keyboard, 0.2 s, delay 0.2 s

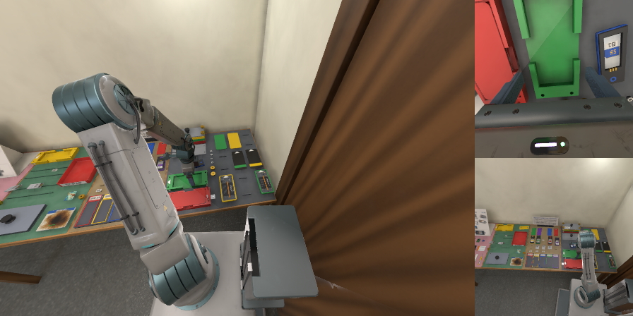R -226 650 483, -1 100 0, -16 -1 99, 100. Base. Head -91 47. Camera 704, 0 74 68, 100 0 0

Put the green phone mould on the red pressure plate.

> f12 w1
